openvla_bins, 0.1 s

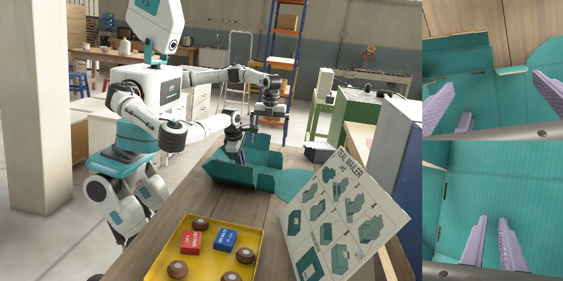R 130 116 1450, 23 79 57, -30 62 -73, 19. L 245 5 1513, -3 95 30, 96 11 -26, 128. Base. Camera 579, 9 -94 -32

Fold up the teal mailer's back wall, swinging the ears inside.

128 128 128 128 128 128 40 131 134 129 129 128 129 255 128 128 128
